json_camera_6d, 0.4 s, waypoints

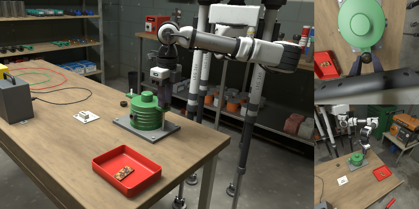R 25 -9 854, -4 92 40, 61 -29 74, 29. Base. Camera 455, 5 -92 -40
{"arm": {"position": [0.025, -0.009, 0.854], "rotation": [-0.795, -0.271, 0.543, 0.606, -0.292, 0.740], "gripper": 0.029}, "base": [0.000, 0.000, 0.000]}

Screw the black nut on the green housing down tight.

{"arm": {"position": [0.025, -0.009, 0.853], "rotation": [0.013, -0.395, 0.919, 0.999, 0.047, 0.006], "gripper": 0.021}, "base": [0.000, 0.001, 0.000]}
